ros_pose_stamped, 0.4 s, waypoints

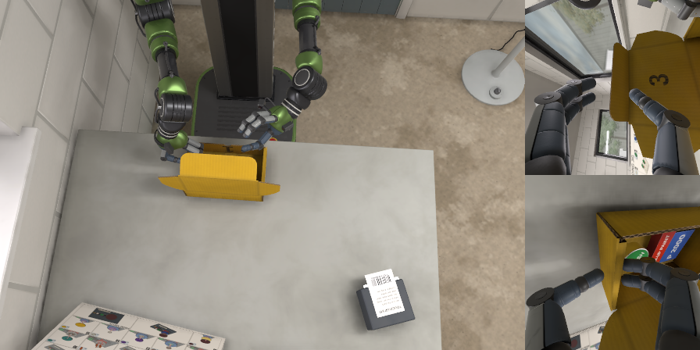R 494 -107 50, 29 34 -89, -10 94 32, 21, tips 0 -19 129, 12 19 130, -12 18 130. L 481 68 223, 64 -74 23, 35 0 -94, 47, tips 0 33 145, 12 -31 147, -12 -32 146. Base. Camera 967 145 1435, -31 -2 -95, -5 100 -1
right_pose: {position: {x: 0.4941, y: -0.1073, z: 0.0499}, orientation: {x: -0.026, y: 0.973, z: 0.171, w: 0.155}}
right_gripper: {position: 0.0208}
right_thumb: {thumb_x: 0.0000, thumb_y: -0.0194, thumb_z: 0.1292}
right_index: {index_x: 0.0115, index_y: 0.0185, index_z: 0.1302}
right_middle: {middle_x: -0.0115, middle_y: 0.0185, middle_z: 0.1303}
left_pose: {position: {x: 0.4813, y: 0.0683, z: 0.2233}, orientation: {x: -0.137, y: 0.603, z: -0.694, w: 0.369}}
left_gripper: {position: 0.0473}
left_thumb: {thumb_x: 0.0000, thumb_y: 0.0330, thumb_z: 0.1452}
left_index: {index_x: 0.0115, index_y: -0.0312, index_z: 0.1468}
left_middle: {middle_x: -0.0115, middle_y: -0.0317, middle_z: 0.1465}
base: {forward: 0.0000, left: 0.0000, turn_left: 0.000}

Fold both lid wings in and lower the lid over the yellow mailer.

right_pose: {position: {x: 0.4940, y: -0.1073, z: 0.0954}, orientation: {x: -0.026, y: 0.973, z: 0.171, w: 0.155}}
right_thumb: {thumb_x: 0.0000, thumb_y: -0.0191, thumb_z: 0.1284}
right_index: {index_x: 0.0115, index_y: 0.0182, index_z: 0.1302}
right_middle: {middle_x: -0.0115, middle_y: 0.0186, middle_z: 0.1302}
left_pose: {position: {x: 0.4811, y: 0.0685, z: 0.2233}, orientation: {x: -0.137, y: 0.603, z: -0.694, w: 0.370}}
left_gripper: {position: 0.0468}
left_thumb: {thumb_x: 0.0000, thumb_y: 0.0327, thumb_z: 0.1452}
left_index: {index_x: 0.0115, index_y: -0.0316, index_z: 0.1469}
left_middle: {middle_x: -0.0115, middle_y: -0.0310, middle_z: 0.1465}
base: {forward: 0.0000, left: 0.0001, turn_left: 0.000}
